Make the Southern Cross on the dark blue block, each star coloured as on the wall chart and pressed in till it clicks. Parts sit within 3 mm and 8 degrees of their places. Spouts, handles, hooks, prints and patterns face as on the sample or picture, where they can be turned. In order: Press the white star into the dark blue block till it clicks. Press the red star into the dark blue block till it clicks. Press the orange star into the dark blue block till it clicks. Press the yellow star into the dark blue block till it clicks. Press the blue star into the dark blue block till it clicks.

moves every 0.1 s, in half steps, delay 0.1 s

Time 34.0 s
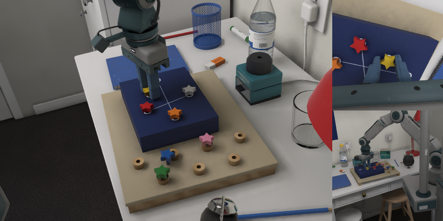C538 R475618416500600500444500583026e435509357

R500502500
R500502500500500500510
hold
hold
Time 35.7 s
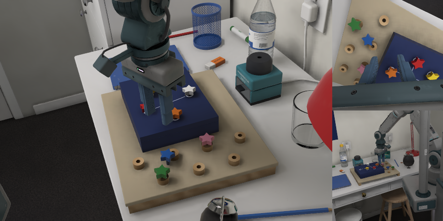C538 R481611383500600500428500570036e434495335

R509530458500482500500
R504528479500484500500
R502520492500488500500
R499510498500492500500
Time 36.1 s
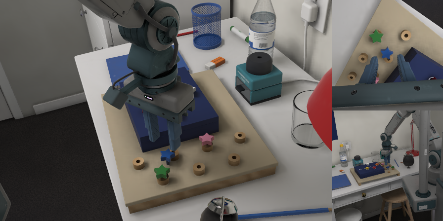C538 R483616373500600501420500560036e437495330

R500504500
hold
hold
R500514500
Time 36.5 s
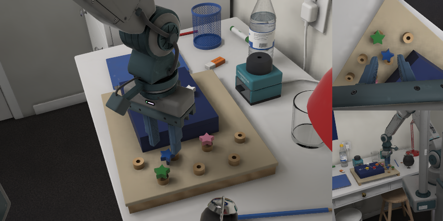C538 R483618373500600501418500557036e438496330

R500528500
R500532500
R500526500
R500516500
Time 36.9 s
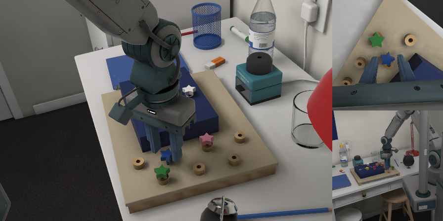C538 R483623373500600500418500557036e440498332

R500508500
hold
hold
R500500500500502500464
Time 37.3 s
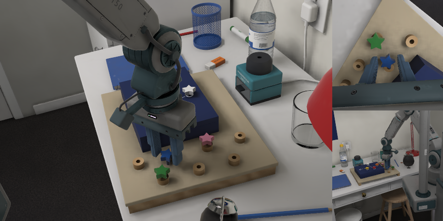C538 R483625373500600500418500557036e441499333

hold
hold
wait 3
R500480500
R498458501500498500500
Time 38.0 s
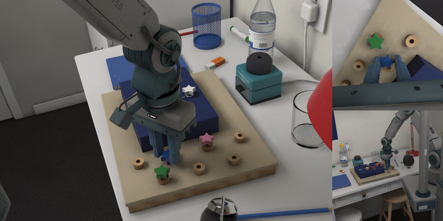C538 R483625373500600500418500557026e441499333

R498430508
R497418524498496501500
R496434559498492501500
R493464591500490500500
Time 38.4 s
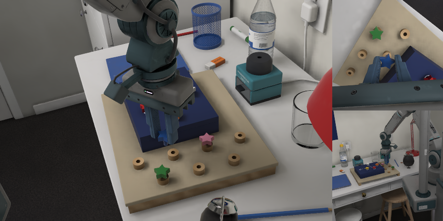C538 R483611376500600500417500556026e435494330

R490488606500490500500
R489498609500488500500
R489500609500488500500
R491500608502488499500
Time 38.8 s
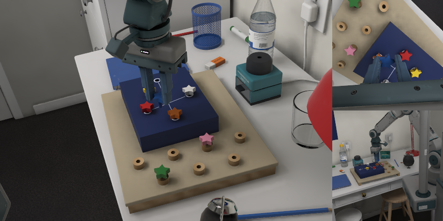C538 R481606397500600500413500549026e436498340

R491500603502488499500
R493502598500488500500
R494506584500488500500
R495510565502490499500
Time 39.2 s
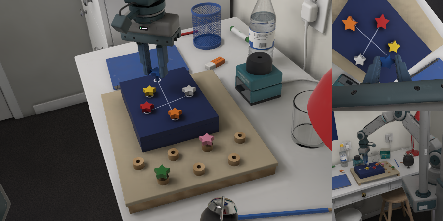C538 R479607420500600499409500541026e438509353

R495512540502490499500
R498512522502492499500
R500508509500496500500
R498504501500498500500
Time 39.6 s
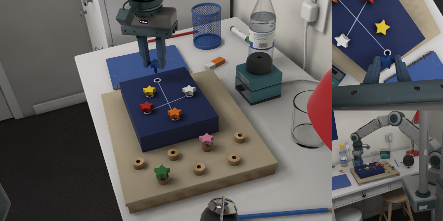C538 R479609430500600500406500534026e439515360

hold
hold
hold
hold
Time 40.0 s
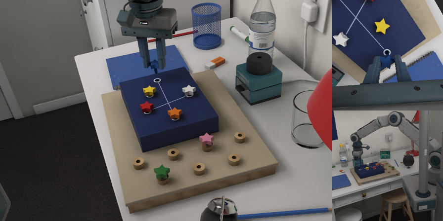C538 R478610431500600500406500533026e439515360

R500508500
R500518500
R500522500
R500518500
R500514500
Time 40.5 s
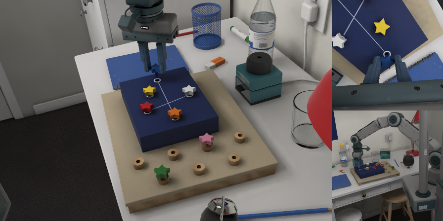C538 R478613431500600500406500533026e440517361

R500514500
R499514498
R499514498
R501514497
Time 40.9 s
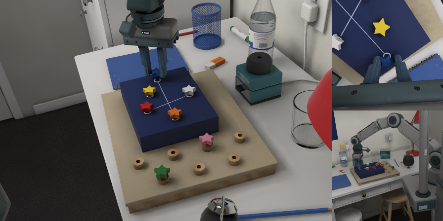C538 R478615431500600500406500533026e440518361

hold
hold
R500518500
R500522500
R500524500
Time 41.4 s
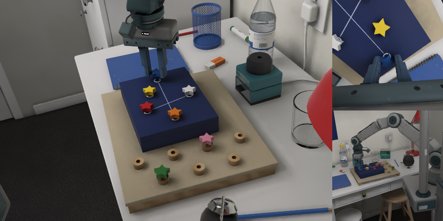C538 R478616431500600500406500533026e440518361

R500526500
R500532500
R500536500
R500540500
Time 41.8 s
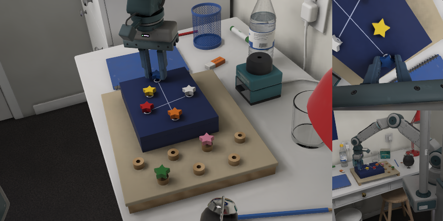C538 R478617431501600500406501533026e440519362

R500544500
hold
hold
R502520499
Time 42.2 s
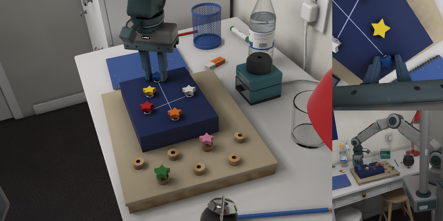C538 R478618431501600500406501533026e441519362

R502504499
R500502500
R500502500500500500510
hold
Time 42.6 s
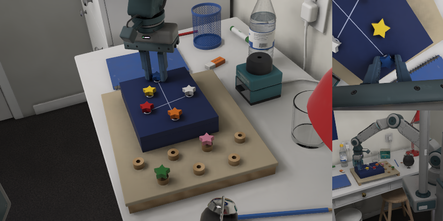C538 R478618431500600500406500533026e440519362

hold
hold
R500496500
R500482500
